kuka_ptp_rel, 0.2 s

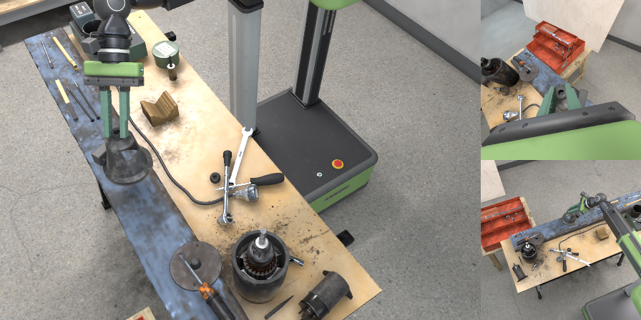R joints 87 149 35 -66 121, 222 -768 232, 54 -39 -75, -58 -81 0, 22. Torso joints 724. Camera 842 -859 916, -49 32 -81, 54 84 0

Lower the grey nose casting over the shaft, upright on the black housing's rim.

PTP_REL {A1 0.00, A2 0.1, A3 0.07, A4 0.04, A5 -0.04}
GRIP(0.3)
SET_torso({t1 20.0})
